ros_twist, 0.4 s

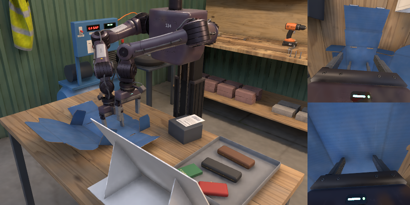R 511 37 16, 0 19 -98, -100 -1 0, 86. L 502 138 122, 0 -1 -100, 100 0 0, 96. Base. Camera 1174 979 666, -64 -65 -41, -71 70 1

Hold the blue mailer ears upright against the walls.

right_twist: {linear: {x: 0.000, y: 0.000, z: 0.000}, angular: {x: 0.00, y: 0.00, z: 0.00}}
right_gripper: {position: 0.086}
left_twist: {linear: {x: -0.210, y: 0.001, z: -0.032}, angular: {x: 0.00, y: 0.00, z: 0.00}}
left_gripper: {position: 0.096}
cmd_vel: {linear: {x: 0.000, y: 0.000}, angular: {z: 0.000}}
